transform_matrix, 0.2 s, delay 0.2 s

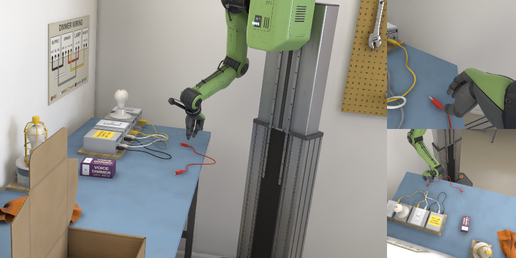R 83 -337 54, 0 -11 -99, -92 -39 5, 22, tips 15 28 124, 24 65 125, 7 65 125, -10 40 66. Base. Camera 1487 1078 701, -68 -67 -30, -72 69 9
matrix: 0.395 -0.919 -0.002 0.083 -0.913 -0.392 -0.112 -0.337 0.102 0.046 -0.994 0.054; gripper: 0.022; thumb: 0.015 0.028 0.124; index: 0.024 0.065 0.125; middle: 0.007 0.065 0.125; ring: -0.010 0.040 0.066
base: 0.000 0.000 0.000

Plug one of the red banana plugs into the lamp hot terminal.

matrix: 0.328 -0.944 -0.031 0.093 -0.935 -0.319 -0.155 -0.354 0.136 0.079 -0.988 0.022; index: 0.024 0.064 0.125; ring: -0.010 0.041 0.066
